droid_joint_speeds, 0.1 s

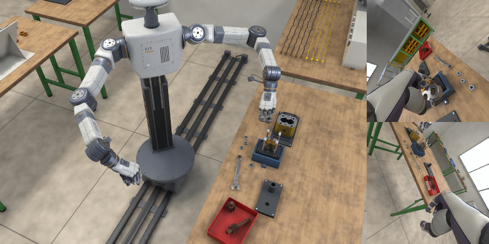R joints 80 34 -70 46 106 -69 -77, 733 -273 218, 24 -4 -97, 24 97 2, 14, tips 15 27 125, 15 68 126, 7 44 74, -10 41 66, -21 39 60. L joints 38 79 -40 99 90 -50 -33, 543 437 191, 16 14 -98, -75 66 -3, 11, tips 15 -28 124, 16 -64 125, 7 -44 64, -10 -43 57, -21 -42 52. Torso joints 816. Base. Camera 1518 -256 1372, -66 18 -73, 29 96 -3

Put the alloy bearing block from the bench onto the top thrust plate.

[0.00, 0.00, 0.00, 0.00, 0.00, 0.00, 0.00, 0.86, 0.000, 0.000, 0.000, 0.000, 0.000, 0.000, 0.000, 0.000, 0.000, 0.000, 0.000, 0.000, 0.000, 0.000, 0.000, 0.68, -0.64, -0.15, -0.60, -0.29, -0.52, -0.06, 1.00, 0.000, 0.000, 0.000, 0.000, 0.000, 0.000, 0.000, 0.000, 0.000, 0.000, 0.000, 0.000, 0.000, 0.000, 0.000, -0.001, 0.000, 0.000, 0.00]
